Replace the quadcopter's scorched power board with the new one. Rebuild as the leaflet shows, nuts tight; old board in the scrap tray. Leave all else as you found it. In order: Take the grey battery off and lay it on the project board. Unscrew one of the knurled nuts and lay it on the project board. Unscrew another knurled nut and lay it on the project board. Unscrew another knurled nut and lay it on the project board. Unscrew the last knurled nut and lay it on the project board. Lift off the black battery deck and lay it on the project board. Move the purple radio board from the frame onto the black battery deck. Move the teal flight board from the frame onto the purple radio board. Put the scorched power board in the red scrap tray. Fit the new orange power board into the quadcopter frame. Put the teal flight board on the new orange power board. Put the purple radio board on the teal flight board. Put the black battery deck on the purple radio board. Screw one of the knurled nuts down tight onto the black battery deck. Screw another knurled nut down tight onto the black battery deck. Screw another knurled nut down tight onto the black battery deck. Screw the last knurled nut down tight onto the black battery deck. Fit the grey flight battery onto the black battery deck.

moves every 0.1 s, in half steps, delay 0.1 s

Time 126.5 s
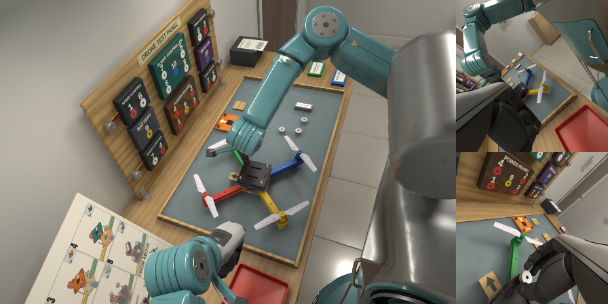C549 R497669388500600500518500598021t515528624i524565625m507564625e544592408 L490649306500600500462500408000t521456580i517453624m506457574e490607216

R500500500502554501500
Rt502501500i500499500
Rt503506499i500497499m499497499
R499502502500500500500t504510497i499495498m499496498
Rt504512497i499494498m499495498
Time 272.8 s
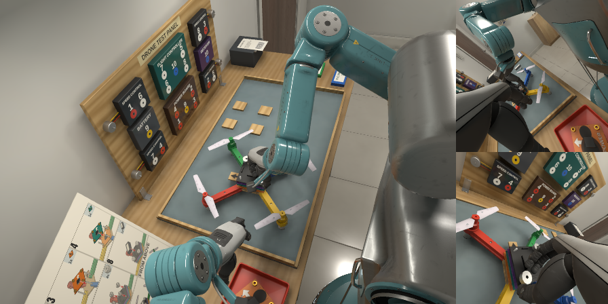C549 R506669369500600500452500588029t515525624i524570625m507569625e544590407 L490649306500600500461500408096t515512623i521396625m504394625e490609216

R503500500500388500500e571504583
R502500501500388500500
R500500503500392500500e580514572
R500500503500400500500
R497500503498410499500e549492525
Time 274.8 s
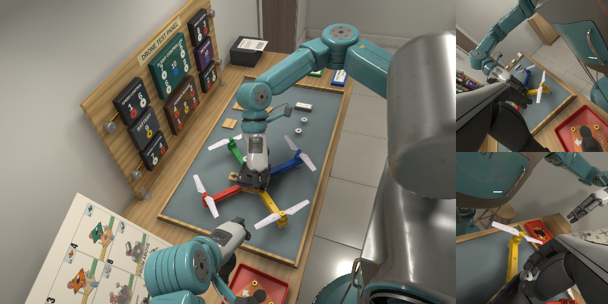C549 R506670370500600501472501404017t515531624i524563626m506563625e567613437 L490649306500600500461500408096t515512623i521396625m504394625e490609216

R500500500499580502500t502510497i499493498m500494498
R503500500499576502500t502510497i499493498
R503500500500572500500m500495498
R501500498500572500500i499493498
R501500498500580500500
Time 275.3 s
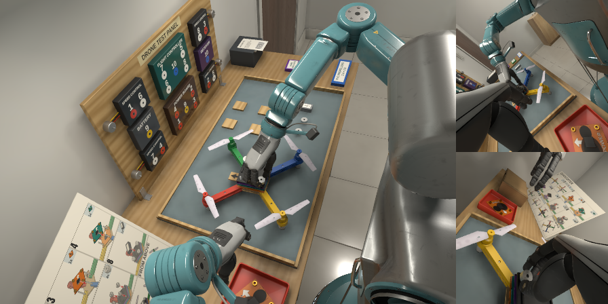C549 R506670370501600501416501446014t514533623i524562625m506561625e571605437 L490649306500600500461500408096t515512623i521396625m504394625e490609216

R500498497499592502500
R500498497500600503500
R500498497502606501500e417492441
R500500497500612500500
R498500496500614500500e410496417
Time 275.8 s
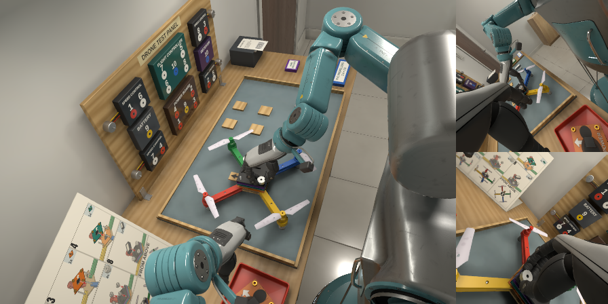C549 R506670369500600500405500532014t514532624i524561625m506560625e554605426 L490649306500600500461500408096t515512623i521396625m504394625e490608216

R500498497503614500500e421484411
R500498497503612500500e437474411
R498500499503612500500e451466412
R498500499501614498500e464456412
R498498499501596498500t501506498i499497499m500498499e478462432
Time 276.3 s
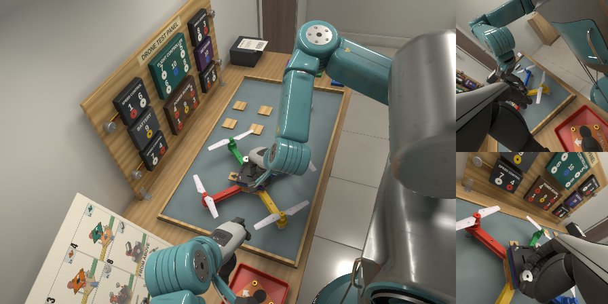C549 R506670369500600500480500598014t514532624i524561625m506560625e539597404 L490649306500600500461500408096t515512623i521396625m504394625e490609216

R498496499500558500500t500501500i500501500m500500501e491476461
R501496498500504500500t500499500m500501500e503472484
R501496498500442500500t500499500i500502500m500502500e521462510
R503496500501402498500t501498500i500502500m500502499e531474541
R502496501501388498500t500497500i500503500m500503500
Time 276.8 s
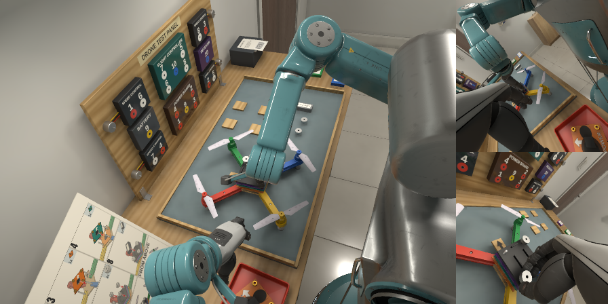C549 R506669369500600500487500599017t514530624i524563625m506562625e541590402 L490649306500600500461500408096t515512623i521396625m504394625e490608216

R500496500500386500500t501495500i500506500m500507500
R502500501500388500500e560494578
R502500501498388499500
R502500501498388499500e582508586
R500498503500392500500t501499501
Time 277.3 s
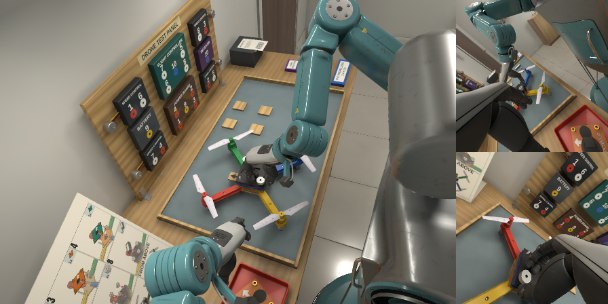C549 R506669369500600500407500537029t515525624i524569625m506569625e558590423 L490649306500600500461500408096t515512623i521396625m504394625e490608216

R500500503500398500500
R499500502500406500500e553502534
R499500502500422500500
R499498502500436500500
R497500503498444499500
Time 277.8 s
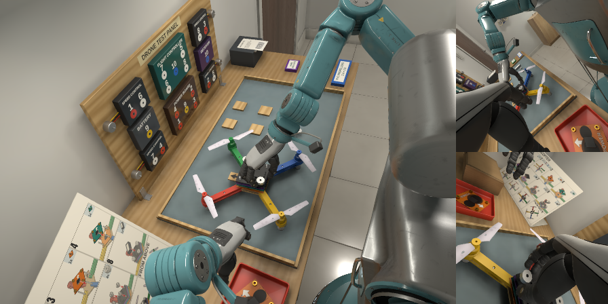C549 R507669369500600501411501455030t515524625i524569625m506569625e570589431 L490649306500600500461500408096t515512623i521396625m504394625e490608216

R496500502500444500500t500504500i500497500m500498501e502536517
R497500500500438500500t500506500i500495500m500496501e500588537
R499504502500432500500t500506500i500495500m500495500e491606532
R499504502500430500500t500506500i500495500m500494500e485602518
R500504500500418500500t500501500i500499500m500499500e464592496
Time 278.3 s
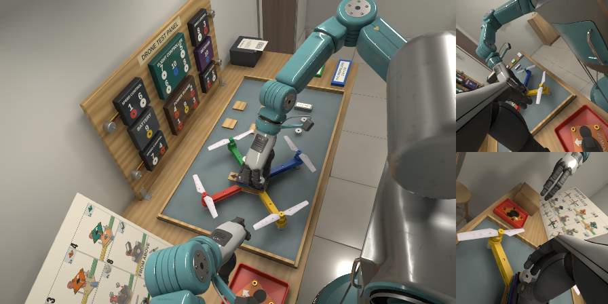C549 R506669370500600501444501417022t515529625i524565625m506566626e570604436 L490649306500600500461500408096t515512623i521396625m504394625e490609216

R500504500501402498500t500504499i499498499m500498499
R500502500500420500500t500507498i499496499m500496498
R500500500499460502500t501511496i499494498m500494497
R502502501502518501500
R502502501503574500500t500510496i499494498m500494498e547474528
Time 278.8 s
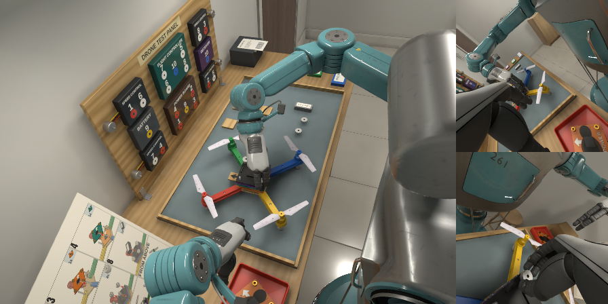C549 R506669370500600500504500400014t516533624i524563625m506562625e561618434 L490649306500600500461500408096t515512623i521396625m504394625e490608216

R502500501502594501500t500510497
R502500501499588502500
R502500501499582502500
R502500501500578500500
R503500500500576500500
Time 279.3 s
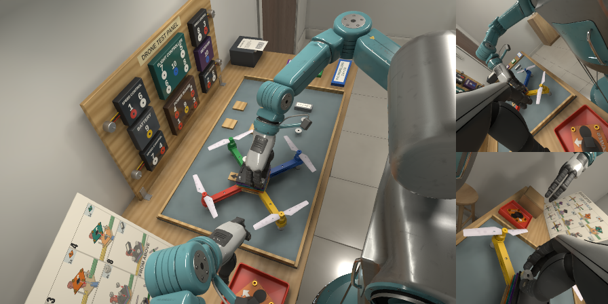C549 R506670369500600501438501421014t515534623i524563625m506562625e571610438 L490649306500600500461500408096t515512623i521396625m504394625e490609216

R501500498499576502500
R501500498499584502500
R500500500499594502500
R500500500502600501500
R498500499502606501500e415492439
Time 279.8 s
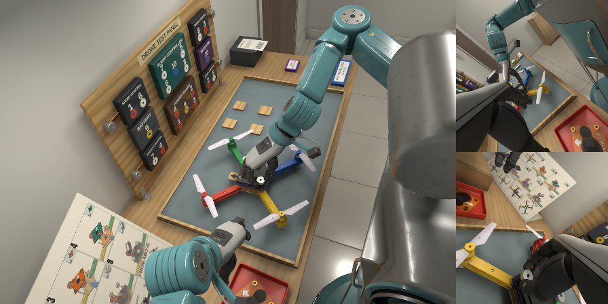C549 R507670369501600500401501486014t515534623i524563625m506562625e567607435 L490649306500600500461500408096t515512623i521396625m504394625e490609216

R498500499499612502500
R500500500499614502500e416494419
R500500500500614500500e426466407
R500500500503612500500t502508498i499495499m500496499e440454406
R500500500503612500500t503509497m500495498e455458413
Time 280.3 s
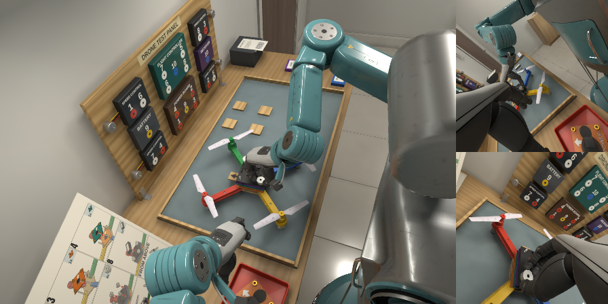C549 R506670369500600500445500583014t514533624i524562625m506562625e542601411 L490649306500600500461500408096t515512623i521396625m504394625e490608216

R499500502500612500500t503510497i499494499e467464421
R500500500500592500500t501505499i500497499m500497499e480470439
R500498500500552500500t500501500i500501500m500501500e494474466
R502498501500520500500t500499500m500501500
R500498500500506500500t500499500i500502500m500502500
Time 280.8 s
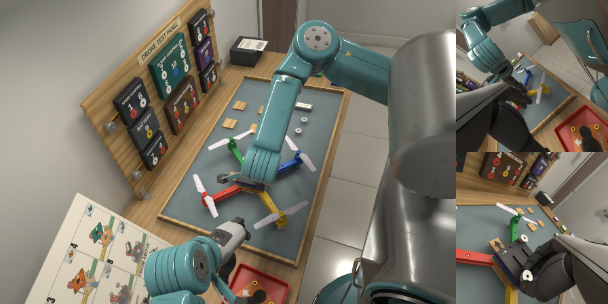C549 R506669369500600501517499599016t514532624i524563625m507563625e538594398 L490649306500600500461500408096t515512623i521396625m504394625e490609216

R500500500t500499500i500503500m500502500
Rt500498500i500503500m500503500
Rt501494500i500504500m500505500
Ri500503500
hold
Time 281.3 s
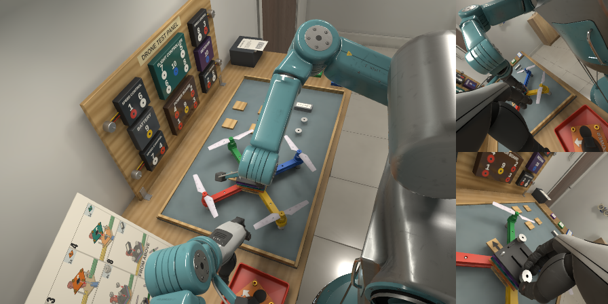C549 R506669369500600501518499598023t514529624i524566625m507566625e538594398 L490649306500600500461500408096t515512623i521396625m504394625e490609216

R502496504500496500500t501497500i500502500m500502500
R504480517500486500500t500498500i500502500m500502500
R507468535500470500500t500498500i500502500
R517474567500440500500
R525486594500416500500e594474615
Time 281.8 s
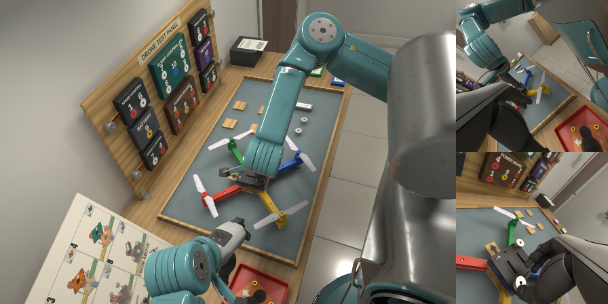C549 R507666373500600501507499600032t515524624i524570625m507571625e541591403 L490649306500600500461500408096t515512623i521396625m504394625e490609216

R532496608500404500500e627484629
R536498606500402500500e657506631
R540500599500406500500e682522619
R542500593500410500500e697546595
R544500581501418498500e688566566
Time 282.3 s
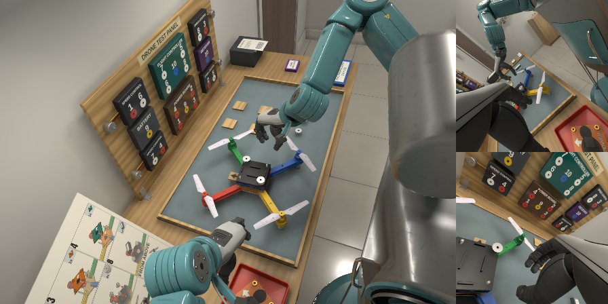C549 R516664399499600500430500571033t515523624i524570625m507571625e577590435 L490649306500600500461500408096t515512623i521396625m504394625e490608216

R546500570501428498500e664574535
R544500560500434500500e639584515
R545502558500436500500e618594502
R549504559501436498500e597582490
R555506559501436498500
